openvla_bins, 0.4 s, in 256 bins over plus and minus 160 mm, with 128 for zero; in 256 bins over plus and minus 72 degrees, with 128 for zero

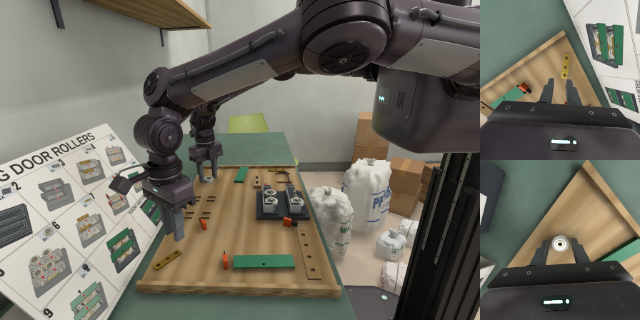R -114 60 886, 4 93 36, 75 -27 61, 45. L -138 148 513, 4 93 36, -76 -21 61, 24. Base. Camera 1221, -4 -93 -36

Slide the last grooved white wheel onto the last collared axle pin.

129 128 128 128 128 128 11 128 128 128 128 128 128 55 128 128 128
